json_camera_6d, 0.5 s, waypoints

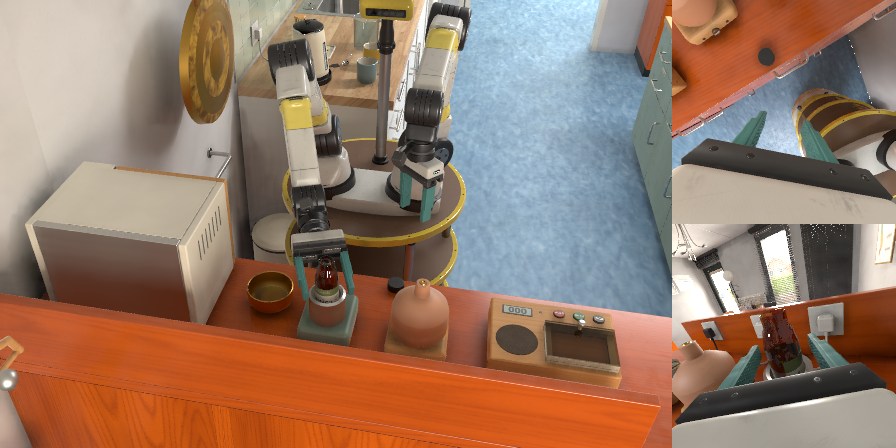R -16 132 1367, 18 70 -69, -98 11 -15, 80. L 183 -36 1582, 0 80 60, -58 -49 65, 60. Camera 1070, 1 -80 -60
{"right": {"position": [-0.016, 0.132, 1.367], "rotation": [0.030, -0.704, -0.710, -0.984, 0.106, -0.146], "gripper": 0.080}, "left": {"position": [0.183, -0.036, 1.582], "rotation": [-0.814, 0.350, -0.465, -0.581, -0.492, 0.648], "gripper": 0.060}}

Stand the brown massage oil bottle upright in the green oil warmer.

{"right": {"position": [-0.028, 0.068, 1.406], "rotation": [0.028, -0.697, -0.716, -0.985, 0.102, -0.138], "gripper": 0.080}, "left": {"position": [0.183, -0.035, 1.583], "rotation": [-0.818, 0.346, -0.461, -0.576, -0.496, 0.650], "gripper": 0.060}}
